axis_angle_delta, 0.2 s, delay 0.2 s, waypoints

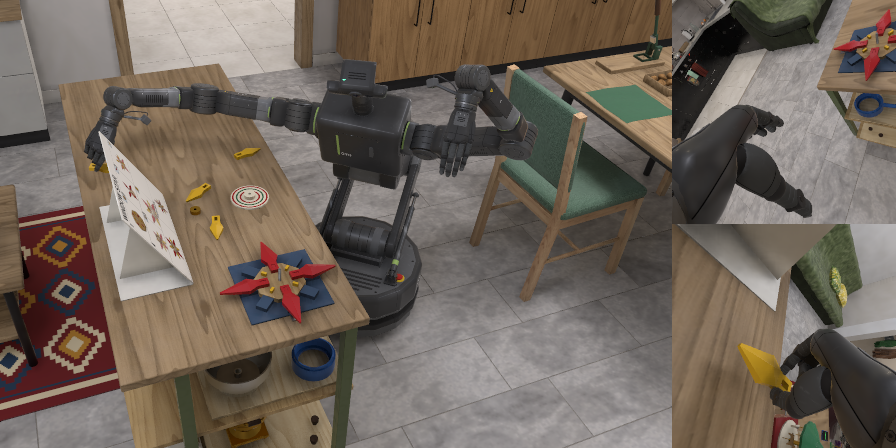R 536 -745 837, 14 -38 -91, 95 33 0, 9, tips 15 30 124, 15 64 125, 7 44 63, -9 41 57, -21 40 52. L 460 326 1083, 0 0 -100, -100 0 0, 96, tips 15 12 123, 21 -106 124, 4 -106 125, -13 -107 122, -28 -104 102. Base. Camera 2035 456 2103, -75 -20 -63, -30 95 5

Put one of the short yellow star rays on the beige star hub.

right position: -2.7 10.2 2.0; rotation: -0.02 -0.01 1.00 9.1; gripper: 0.0; thumb: 0.2 2.3 -0.8; index: 0.4 -2.3 -0.9; middle: 0.0 0.0 0.0; ring: -0.1 0.2 -0.1; little: 0.0 0.0 0.0
left position: 0.0 0.0 0.0; rotation: -0.53 -0.84 -0.08 0.1; thumb: 0.0 0.0 0.0; index: 0.0 0.0 0.0; middle: 0.0 0.0 0.0
base: 0.0 0.0 0.0
